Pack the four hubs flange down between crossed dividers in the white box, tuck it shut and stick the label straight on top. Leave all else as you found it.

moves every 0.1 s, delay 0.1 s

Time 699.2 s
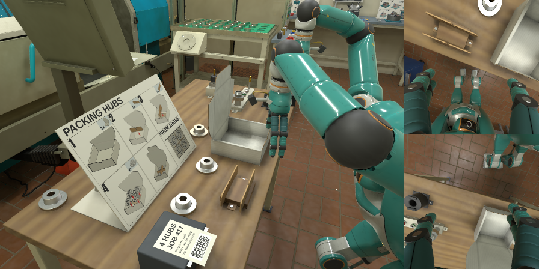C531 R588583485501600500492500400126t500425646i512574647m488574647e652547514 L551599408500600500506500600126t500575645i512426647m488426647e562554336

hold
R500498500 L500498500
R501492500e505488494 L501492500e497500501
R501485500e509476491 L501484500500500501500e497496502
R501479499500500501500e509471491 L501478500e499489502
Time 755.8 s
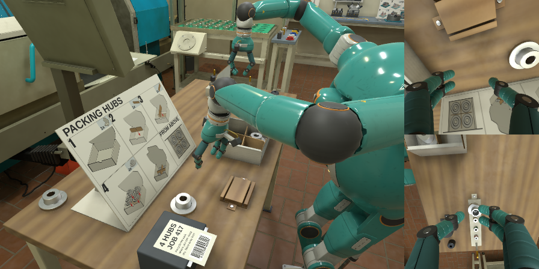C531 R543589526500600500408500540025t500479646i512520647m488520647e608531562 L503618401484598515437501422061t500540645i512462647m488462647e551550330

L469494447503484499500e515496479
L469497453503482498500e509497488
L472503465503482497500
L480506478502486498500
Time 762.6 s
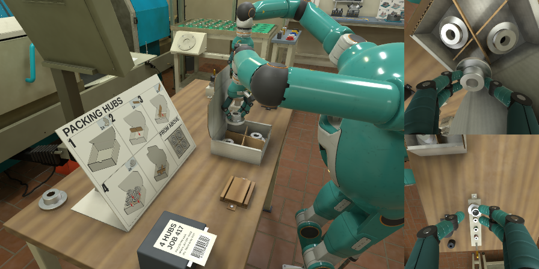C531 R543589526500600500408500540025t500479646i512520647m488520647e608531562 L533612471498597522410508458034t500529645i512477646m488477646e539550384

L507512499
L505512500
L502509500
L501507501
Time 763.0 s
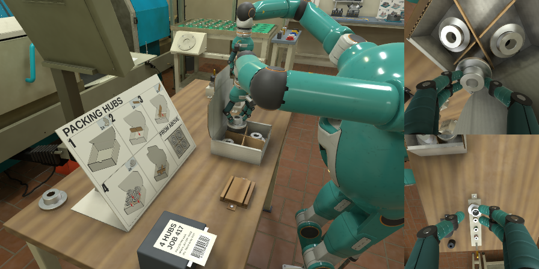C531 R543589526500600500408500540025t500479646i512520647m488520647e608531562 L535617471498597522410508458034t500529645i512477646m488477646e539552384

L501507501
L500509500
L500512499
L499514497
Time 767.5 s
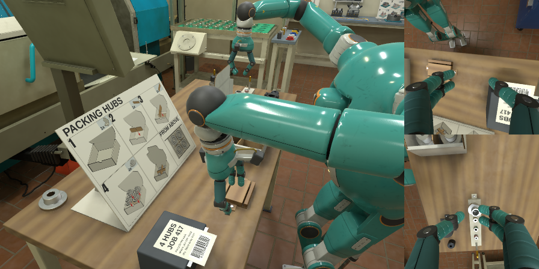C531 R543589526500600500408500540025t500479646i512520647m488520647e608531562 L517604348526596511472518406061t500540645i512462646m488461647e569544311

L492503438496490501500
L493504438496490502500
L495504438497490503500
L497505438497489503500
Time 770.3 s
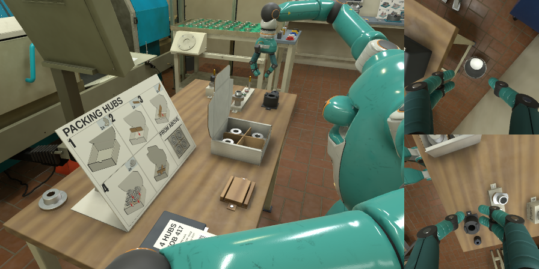C531 R569589520500600500421500562025t500479646i512520647m488520647e642531538 L482615287500599514506514401061t500540645i512462646m488461647e555546290

B494537450
B494537449
B493538448
B493538448
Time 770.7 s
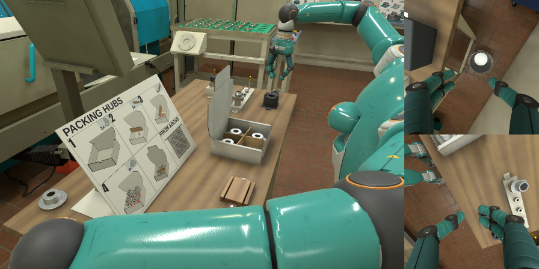C531 R584589512500600500432500573025t500479646i512520647m488520647e659531519 L461615296502599514490514401061t500540645i512462646m488461647e534546287

B494538448
B494537449
B494537449
B494537449
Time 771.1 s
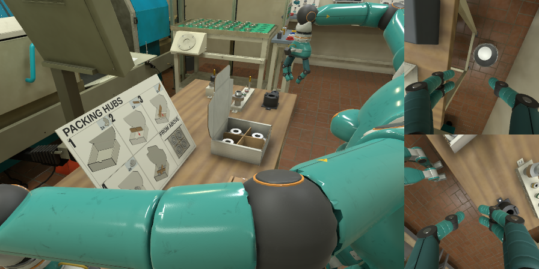C531 R598589503500600500445500583025t500479646i512520647m488520647e673531497 L442615310504599513474514404061t500540645i512462646m488461647e512546289

B494535452
B494533455
B494531457
B495530460
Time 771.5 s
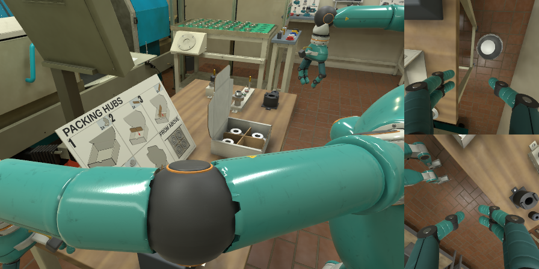C531 R609589492500600500457500590025t500479646i512520647m488520647e682531477 L427615323506599512461514409061t500540645i512462646m488461647e494546293

B495528462
B496525466
B496521470
B496518474
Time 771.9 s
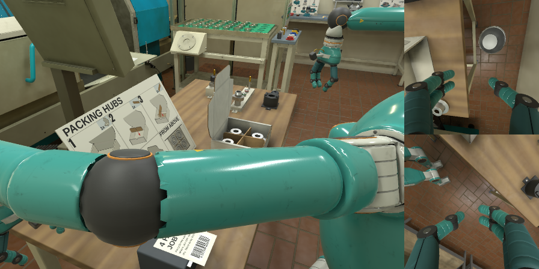C531 R616589483500600500467500594025t500479646i512520647m488520647e687531460 L417615335508599512451514414061t500540645i512462646m488461647e480546298

B497516479
B498513483
B498509488
B499505492
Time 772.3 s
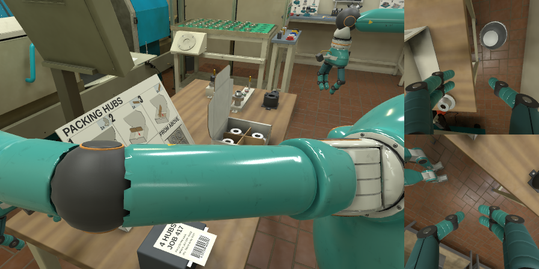C531 R619589479500600500472500596025t500479646i512520647m488520647e689531451 L412615341508599511446514417061t500540645i512462646m488461647e473546301

hold
B500501499
B499501499
B499502497
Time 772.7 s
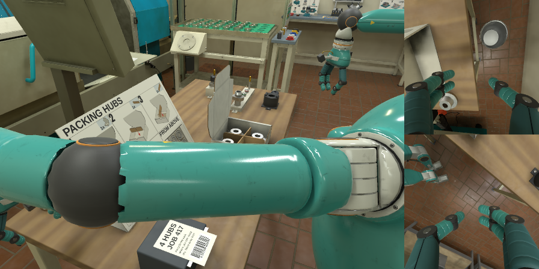C531 R620589478500600500473500596025t500479646i512520647m488520647e689531450 L412615343508599511446514417061t500540645i512462646m488461647e472546301

B499503496
B499504495
B499505493
B499506492
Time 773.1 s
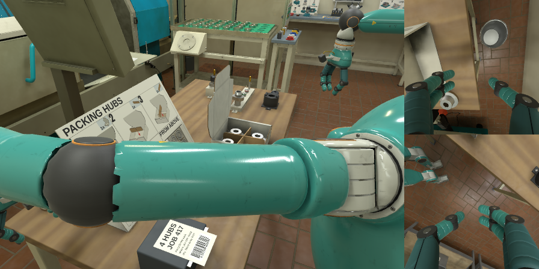C531 R621589477500600500475500597025t500479646i512520647m488520647e690531448 L411615344508599511444514418061t500540645i512462646m488461647e471546302

B499507491
B499507490
B498508489
B498508489
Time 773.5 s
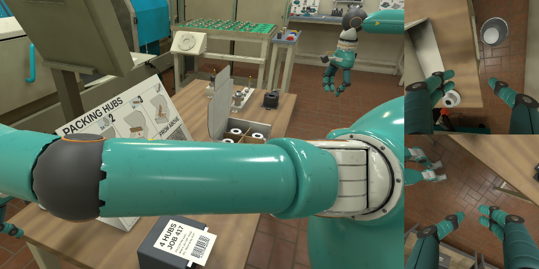C531 R622589474500600500478500597025t500479646i512520647m488520647e691531443 L409615348509599511442514420061t500540645i512462646m488461647e467546304

B498509488
B498509488
B498509487
B498510486
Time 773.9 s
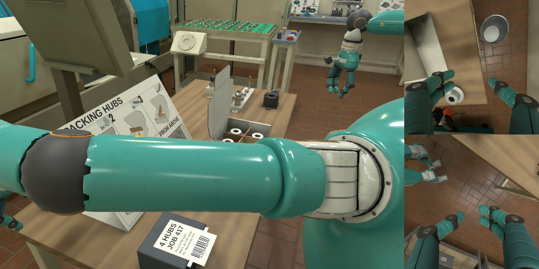C531 R624589470500600500481500598025t500479646i512520647m488520647e691531437 L406615353509599510439514422061t500540645i512462646m488461647e463546306

B498510486
B498510486
B498510486
B498511486
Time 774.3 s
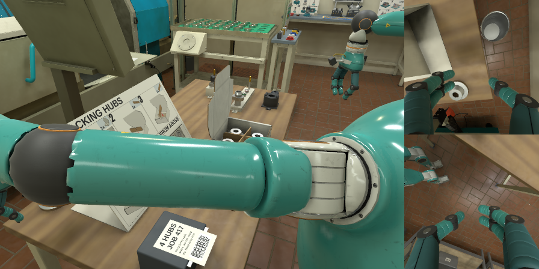C531 R627589466500600500486500599025t500479646i512520647m488520647e692531430 L403615358510599510436514425061t500540645i512462646m488461647e458546310

B498511486
B498510486
B498509486
B498509487
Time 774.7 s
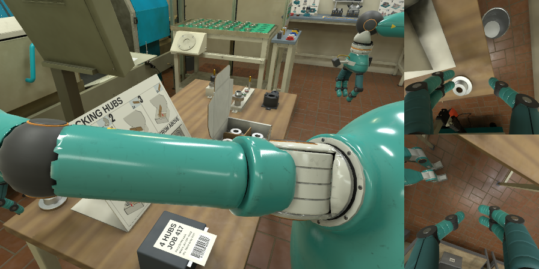C531 R628589462500600500490500599025t500479646i512520647m488520647e692531423 L400615364510599510432514428061t500540645i512462646m488461647e453546313

B498509488
B498509488
B499508489
B499508490
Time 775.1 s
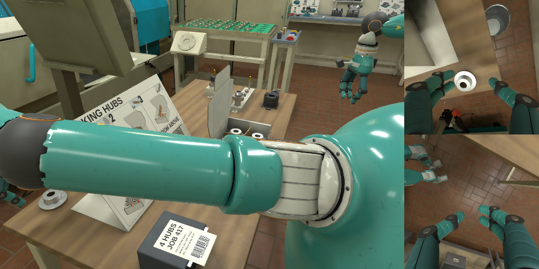C531 R630589458500600500494500600025t500479646i512520647m488520647e692531417 L398615369510599509430514430061t500540645i512462646m488461647e449546316

B499507490
B498506491
B499505493
B499504494
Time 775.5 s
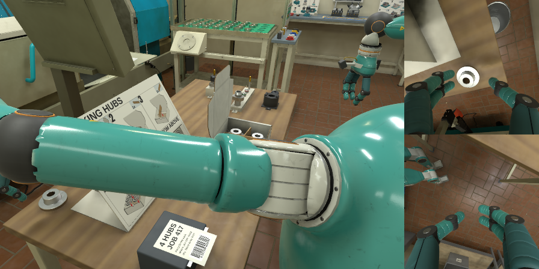C531 R631589456500600500496500600025t500479646i512520647m488520647e692531412 L397615372511599509428514432061t500540645i512462646m488461647e446546318

B499504495
B499503496
B500502497
hold
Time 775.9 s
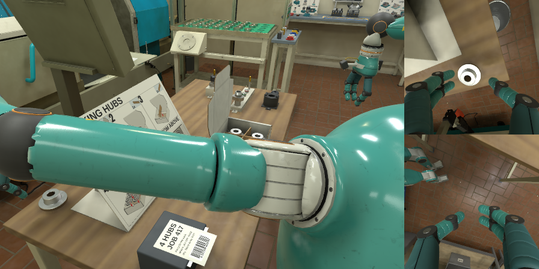C531 R631589454500600500498500600025t500479646i512520647m488520647e692531410 L396615374511599509427514433061t500540645i512462646m488461647e445546319

hold
hold
hold
hold
hold
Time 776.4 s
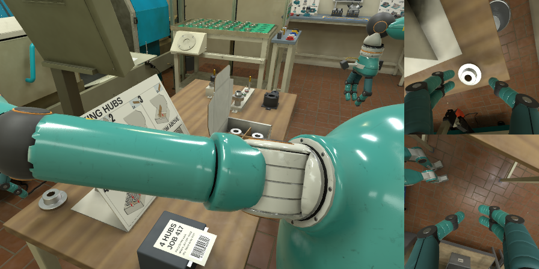C531 R631589455500600500498500600025t500479646i512520647m488520647e692531410 L396615374511599509427514433061t500540645i512462646m488461647e445546320

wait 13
L499511510500497500500
L498521519500494500500
L498526518500494500500
L498525513500496500500
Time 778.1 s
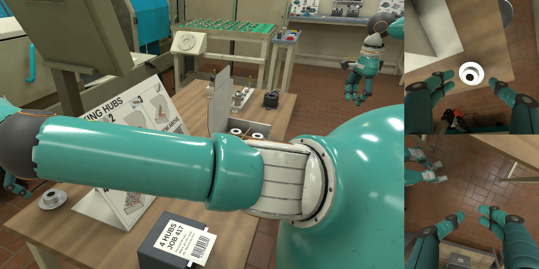C531 R631589455500600500498500600025t500479646i512520647m488520647e692531410 L396621380510599509431514429061t500540645i512462646m488461647e444550325

L499523507500497500500
L499520502
L500512500
hold
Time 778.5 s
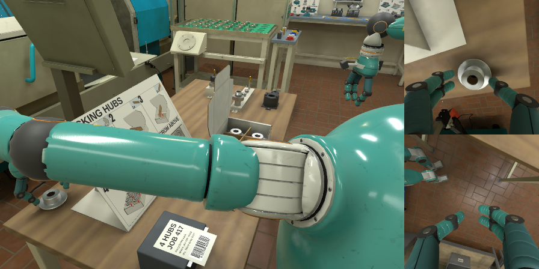C531 R631589455500600500498500600025t500479646i512520647m488520647e692531410 L395631382510599510434514427061t500540645i512462646m488461647e444555328

L500500500
Lt500496500i500504500m500504500
Lt500495500i500505500m500505500
Lt500495500i500505500m500505500
Lt500495500i500505500m500505500
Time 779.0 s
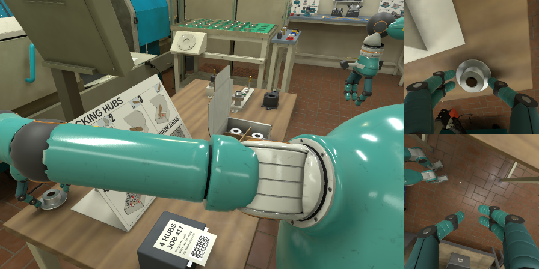C531 R631589455500600500498500600025t500479646i512520647m488520647e692531410 L395631382510599510433514427054t500536645i512465646m488464647e444555328

Lt500495500i500505500m500505500
Lt500495500i500505500m500505500
Lt500495500i500505500m500505500
Lt500495500i500505500m500505500
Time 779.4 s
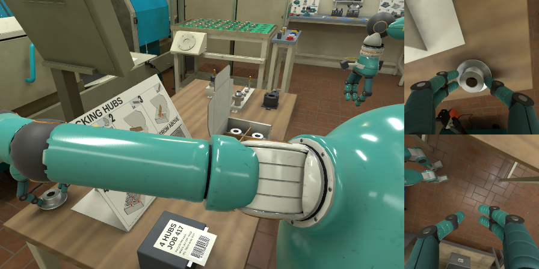C531 R631589455500600500498500600025t500479646i512520647m488520647e692531410 L395631382510599510433514427042t500530645i512471647m488470647e444555328

Lt500501500i500505500m500505500
Li500505500m500501500
Lt500495499i500503499m500504499
Lt500482495i500511497m500512497
Lt500472490i500518494m500520494
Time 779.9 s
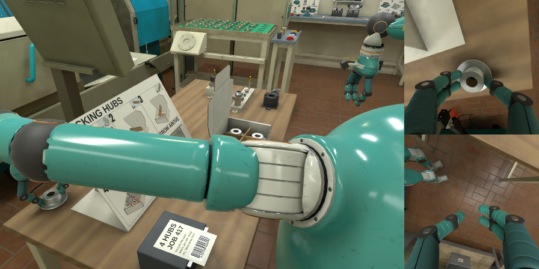C531 R631589455500600500498500600025t500479646i512520647m488520647e692531410 L395631382510599510433514427038t500529645i512475646m488474647e444555328

Lt500478493i500516495m500516495
Lt500479493i500517495m500518495
Lt500478492i500518494m500518494
Lm500519494
Lt500477492i500519494
Lm500519494
L500497500500501500500t500476491m500520494
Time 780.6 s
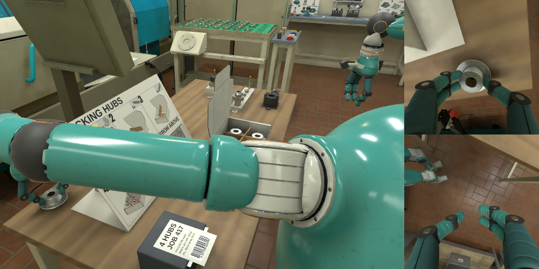C531 R631589455500600500498500600025t500479646i512520647m488520647e692531410 L395631382510599510433514427034t500527645i512476646m488474646e444555328

L499484500500504501500t500475490i500520493m500520493
L498467501499508502500m500521493
L498451504498514503500t500474490i500521493
L499443508498520504500t500471488i500523492m500523492
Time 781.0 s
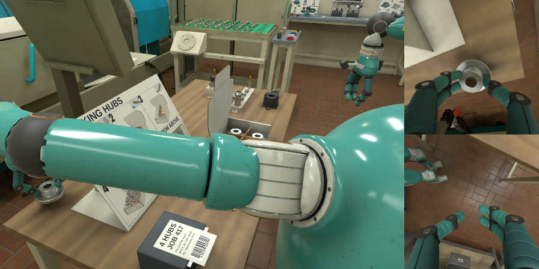C531 R631589455500600500498500600025t500479646i512520647m488520647e692531410 L395618383508599507424511436034t500527645i512476646m488475646e444550328

L501440513498521504500
L504441517497519503500
L509443519497518502500
L513443521497517502500
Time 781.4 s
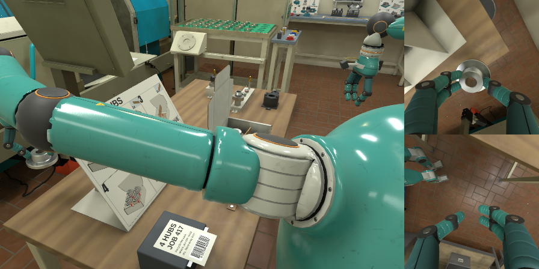C531 R631589455500600500498500600025t500479646i512520647m488520647e692531410 L396592390505600502408506461034t500527645i512476646m488475646e447543337

L516445522497516502500
L521446523497517502500
L526449523497517502500
L532453522497517501500
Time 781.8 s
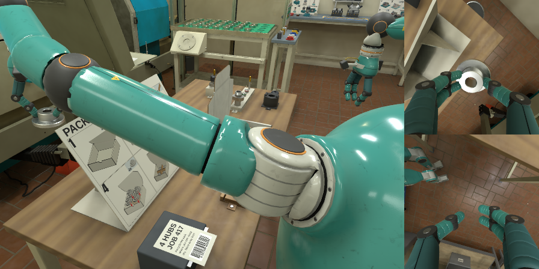C531 R631589455500600500498500600025t500479646i512520647m488520647e692531410 L405568400502600497401502486034t500527645i512476646m488475646e453534350

L538457521497517501500e516475515
L542461521497517501500e518469509
L547467519497518500500e517468503
L551473518497518499500e516471500
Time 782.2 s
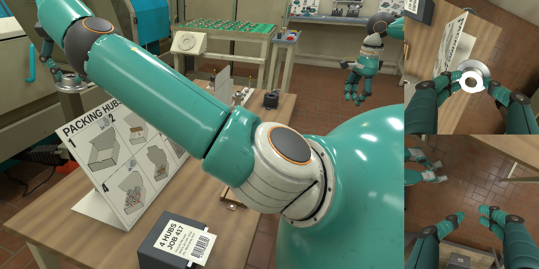C531 R631589455500600500498500600025t500479646i512520647m488520647e692531410 L424551409500600492401501513034t500527645i512476646m488475646e460521355

Re500499499 L554478516498517499500e514476498
L556483515498517499500e513480499
L559492514497518499500e515480499
L560496512497518499500e515480499
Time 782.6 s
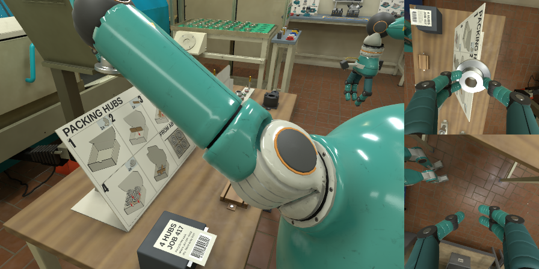C531 R631589455500600500498500600025t500479646i512520647m488520647e692531410 L448544416498599489408503539034t500527645i512476646m488475646e467511354

L561501509497517499500e511487500
L561505508498516498500e510490502
L558516507497516498500
L558516507498516498500
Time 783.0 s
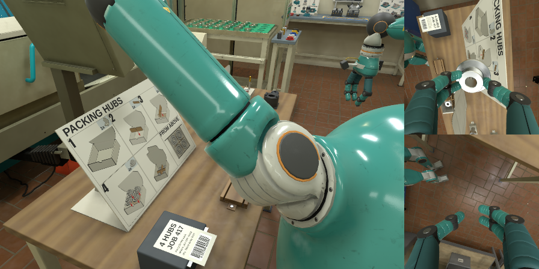C531 R631589454500600500498500600025t500479646i512520647m488520647e692531411 L475547419496599485421506562034t500527645i512476646m488475646e471506355

L557518506499516498500
L557522505498516498500
L555525505498516498500
L553528504498516497500e515500519
